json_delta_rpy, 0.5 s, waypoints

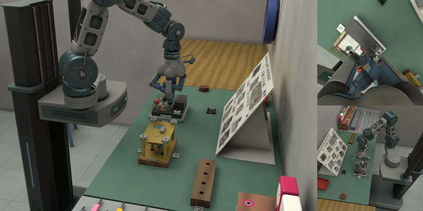R 373 58 88, 1 1 -100, 3 -100 -1, 0, tips 0 -9 158, -23 0 98, 0 10 158, -21 0 124. Base. Camera 650 -1205 617, -23 89 -40, 97 26 2

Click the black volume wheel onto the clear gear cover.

{"arm": {"position": {"x": -3.8, "y": 4.2, "z": 19.4}, "rotation": {"roll": -0.4, "pitch": 0.6, "yaw": 0.0}, "thumb": {"thumb_x": 0.0, "thumb_y": -1.6, "thumb_z": -0.7}, "index": {"index_x": -0.1, "index_y": 0.0, "index_z": -0.3}, "middle": {"middle_x": 0.0, "middle_y": 0.5, "middle_z": 0.0}, "ring": {"ring_x": 0.2, "ring_y": 0.0, "ring_z": -0.2}}}
